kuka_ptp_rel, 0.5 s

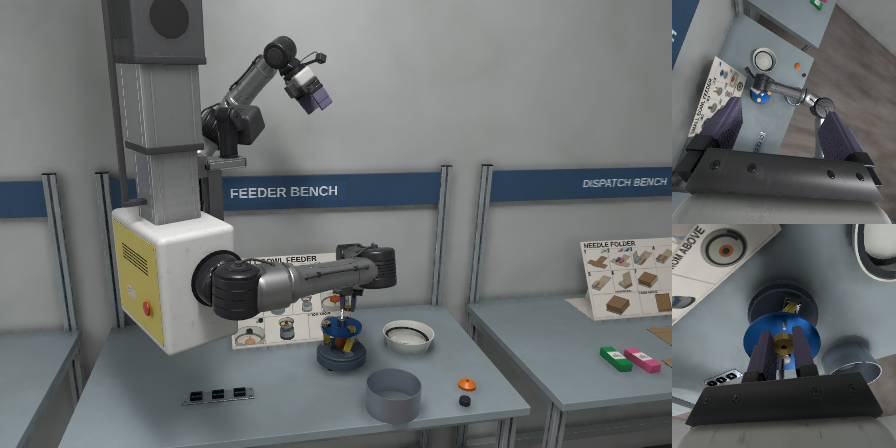R joints 87 10 -104 76 91 -75 -155, 567 6 171, -1 0 -100, 66 -75 0, 22. L joints 135 18 -71 70 105 -100 51, 470 45 803, 50 -32 -80, -27 -94 20, 94. Torso joints 446. Base. Camera -470 -1156 922, 62 73 -29, 77 -64 2

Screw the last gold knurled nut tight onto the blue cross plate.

R: PTP_REL {A1 -0.67, A2 -0.15, A3 -0.25, A4 -0.41, A5 -0.45, A6 0.51, A7 -0.61}
R: GRIP(1.3)
